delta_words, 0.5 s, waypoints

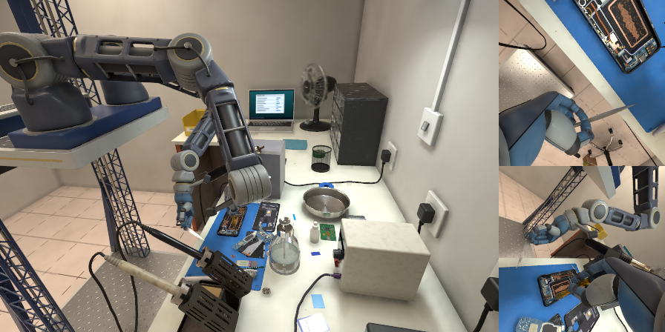R -72 418 551, -6 98 19, -31 -19 93, 0, tips 20 36 102, 20 49 106, 4 40 103, -9 32 50. L -234 492 572, -4 31 -95, 3 -95 -32, 0, tips 15 -31 90, 17 -42 92, 5 -37 57, -8 -35 51. Camera 516, -3 45 89, 100 6 0

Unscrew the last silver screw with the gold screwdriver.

R right 1 down 3 away 1 tipaway 0t496504498i498493497m500501500r500500500 L right 0t501497498i500504498m500500501r500500500
